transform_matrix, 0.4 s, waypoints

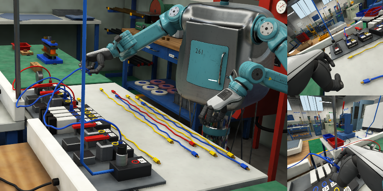R 548 -276 218, 63 29 -72, 42 -91 0, 2, tips 17 34 106, 19 57 107, 6 45 63. L 466 289 152, -3 -25 -97, -99 13 0, 15, tips 17 -25 107, 17 -68 107, 7 -43 74. Base. Camera 1600 1083 633, -69 -67 -28, -71 70 6
right matrix: 0.653 0.422 0.629 0.548 0.303 -0.907 0.293 -0.276 0.694 -0.001 -0.720 0.218; gripper: 0.002; thumb: 0.017 0.034 0.106; index: 0.019 0.057 0.107; middle: 0.006 0.045 0.063
left matrix: -0.122 -0.992 -0.029 0.466 -0.960 0.125 -0.249 0.289 0.250 -0.002 -0.968 0.152; gripper: 0.015; thumb: 0.017 -0.025 0.107; index: 0.017 -0.068 0.107; middle: 0.007 -0.043 0.074
base: 0.000 0.000 0.000

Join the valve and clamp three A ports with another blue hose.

right matrix: 0.674 0.355 0.649 0.513 0.254 -0.935 0.247 -0.340 0.694 -0.001 -0.720 0.218; gripper: 0.000; thumb: 0.019 0.045 0.101; index: 0.020 0.047 0.102
left matrix: -0.192 -0.981 -0.041 0.474 -0.948 0.196 -0.249 0.225 0.253 -0.009 -0.968 0.152; gripper: 0.016; thumb: 0.017 -0.025 0.106; index: 0.017 -0.069 0.107; middle: 0.007 -0.043 0.075
base: 0.008 0.025 0.063
